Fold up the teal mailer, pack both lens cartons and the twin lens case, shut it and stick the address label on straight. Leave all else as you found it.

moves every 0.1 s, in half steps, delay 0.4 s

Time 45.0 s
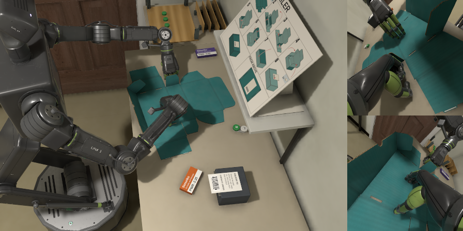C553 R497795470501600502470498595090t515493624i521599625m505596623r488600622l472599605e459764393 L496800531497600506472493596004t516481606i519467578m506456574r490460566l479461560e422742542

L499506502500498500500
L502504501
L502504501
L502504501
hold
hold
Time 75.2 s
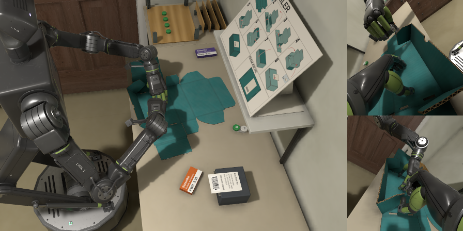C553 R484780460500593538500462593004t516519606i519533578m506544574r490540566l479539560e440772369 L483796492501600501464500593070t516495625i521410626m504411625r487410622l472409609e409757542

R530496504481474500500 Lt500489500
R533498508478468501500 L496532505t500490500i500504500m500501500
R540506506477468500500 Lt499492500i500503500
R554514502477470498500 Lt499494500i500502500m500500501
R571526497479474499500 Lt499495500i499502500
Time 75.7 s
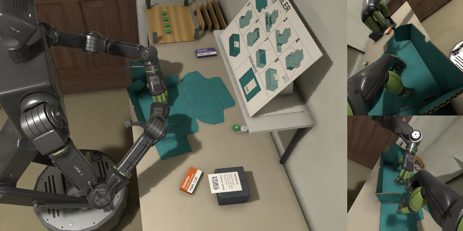C553 R489778454501596529502471596004t516519606i519533578m506544574r490540566l479539560e445769366 L483796491501600501464500593070t516497625i521412625m504412625r487410622l472409609e409757542

R587540493480480497500 L494532504i499501501
R590548491482482496500 Lt499496501m500499501
R586552492482482496500
R572550496483486494500 Lt499497500
R547546500485490495500 Li499500500
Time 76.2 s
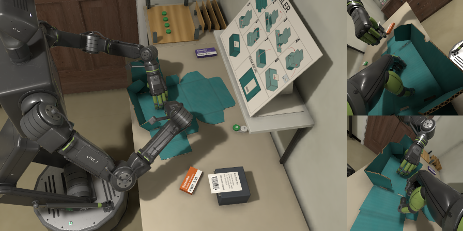C553 R505784453497600509476491597004t516519606i519533578m506544574r490540566l479539560e462758379 L483796491501600501465500593070t516497624i521412625m504412625r487410622l472409609e409757542

R529540502488494498500 Lt499495500i500501500
R518530502492498499500
R510520501494498498500 Lt499496501
Li499500500
Lt499497500
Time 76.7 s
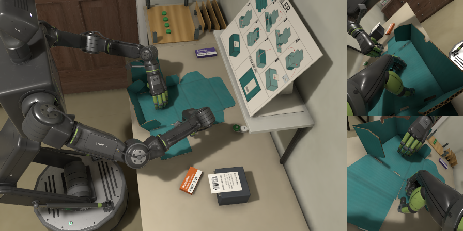C553 R522797452499600495465504593004t516519606i519533578m506544574r490540566l479539560e471748394 L483796491501600500465500594070t516497624i521412626m504412625r487410622l472409609e409757542

hold
hold
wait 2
R502500501
Lt499498501
R502500501
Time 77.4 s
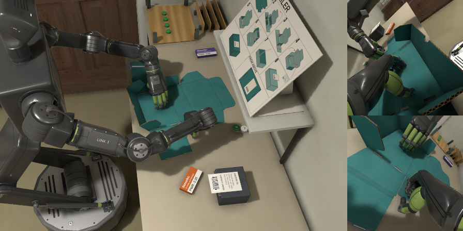C553 R523800452500600493464507593004t516519606i519533578m506544574r490540566l479539560e472747396 L483796491501600500465500594071t516497624i522411625m504412625r487410622l472409609e409757542

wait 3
R502504501
R504506499
R504506499
R502504501
hold
hold
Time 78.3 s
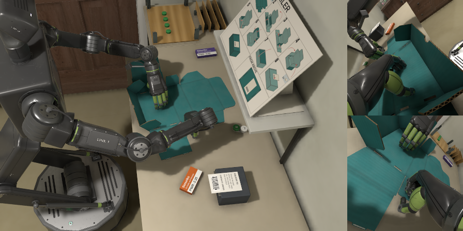C553 R524800451500600493464507593004t516519606i519533578m506544574r490540566l479539560e472747397 L483796491501600501465500594070t516497624i521412625m504412625r487410622l472409609e409757542

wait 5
R497500509
R494500517
R497500516
R497498514
R496492511
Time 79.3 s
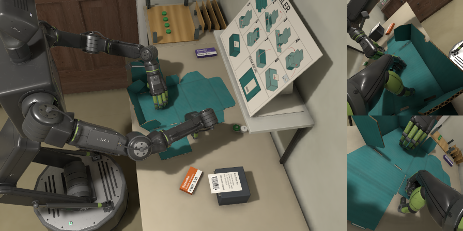C553 R524801452500600493464507593004t516519606i519533578m506544574r490540566l479539560e472747398 L483796491501600501465500594070t516497624i521412625m504412625r487410622l472409609e409757542

R497484509
R496476511
R497468516
R495464521
R491462526
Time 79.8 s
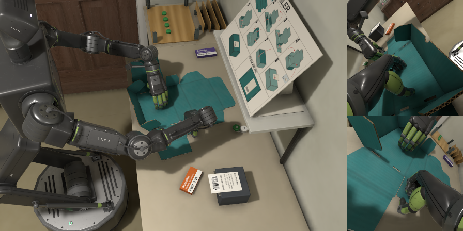C553 R523799453500600492464507593007t516516608i519533578m506544574r490540566l479539560e472746398 L483796491501600501465500594070t516498624i521412625m504413625r487410622l472409609e409757542

R489462532
R489468537
R490482528502498501500
hold
hold
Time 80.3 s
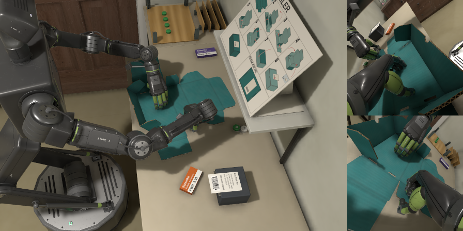C553 R522789457501600492464508593007t517516608i519533578m506544574r490540566l479539560e473745398 L483796491501600501465500594070t516498624i521412625m504413625r487410622l472409609e409757542

hold
R503516492
R506528477
R509540467
R511544470
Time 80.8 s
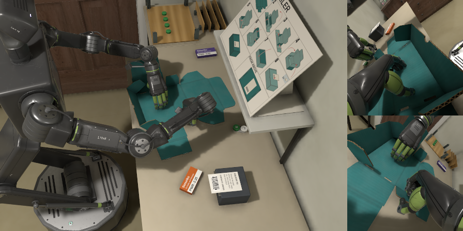C553 R521787459501600492464507593006t517517607i519533578m506544574r490540566l479539560e473744399 L483796491501600501464500593070t516498624i521412625m504413625r487410622l472409609e409757542

R508546477
R504542489
R499526504
R495506515
R495490513
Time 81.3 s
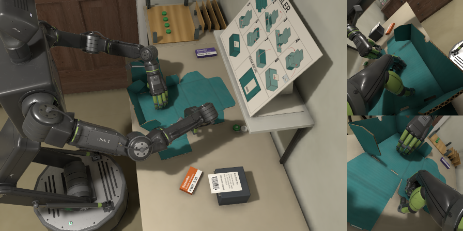C553 R524798452500600493463507593004t516519606i519533578m506544574r490540566l479539560e472746397 L483796491501600501465500593070t516497624i521412625m504412625r487410622l472409609e409757542

R499476508
R498460512
R493448525
R489448538
R485454548
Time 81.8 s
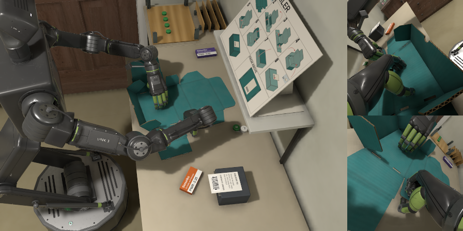C553 R523798454501600493463507593004t516519606i519533578m506544574r490540566l479539560e472747398 L483796491501600501465500594070t516497624i521412625m504412625r487410622l472409609e409757542

R481468555
R478482562
R477504564
R478522562
R481534555
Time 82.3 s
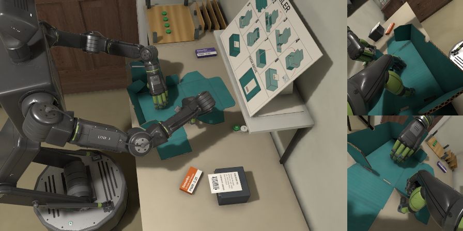C553 R519786464501600493463507593004t516519606i519533578m506544574r490540566l479539560e473744402 L483796491501600501465500594070t516497624i521412625m504412625r487410622l472409609e409757542

R484542545
R487546536
R491544525
R496528511
R499510504
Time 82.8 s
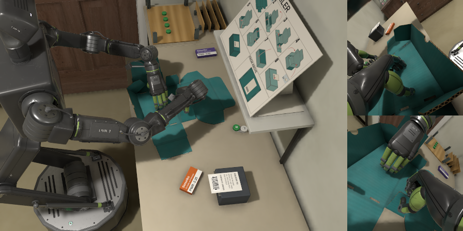C553 R514792480500600493463507593004t516519606i519533578m506544574r490540566l479539560e471744413 L483796491501600501465500594070t516497624i521412625m504412625r487410622l472409609e409757542

hold
hold
R505480491
R509458480
R515448465
R516450455
